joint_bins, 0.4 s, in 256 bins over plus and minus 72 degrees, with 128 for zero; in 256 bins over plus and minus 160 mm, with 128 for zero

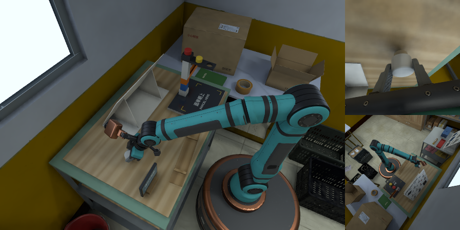R joints -23 -2 118 0 33 0, 659 260 57, 46 20 -87, -40 92 0, 42. Base. Camera 297 618 959, 25 -58 -78, -90 -43 4

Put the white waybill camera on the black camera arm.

135 119 125 126 140 132 76 128 128 128
